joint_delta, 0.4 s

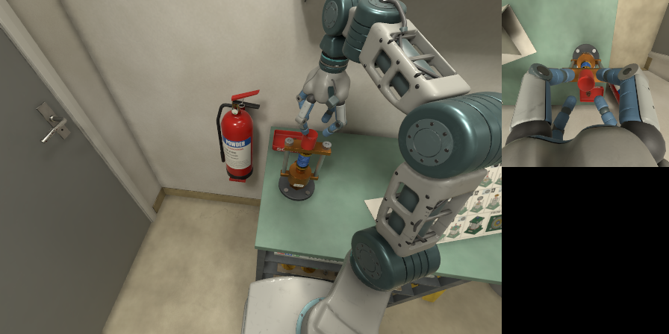R joints 30 -55 6 81 0 93 -19, 519 60 1153, 0 0 -100, 72 70 0, 57, tips 0 -38 157, 39 0 158, 0 38 157, -38 0 157. Torso joints 593. Base. Camera 16 173 1559, 62 8 -78, 13 -99 0

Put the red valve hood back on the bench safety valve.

R503425367615495521577501t500500500i500500500m500500500r500500500 B500500500
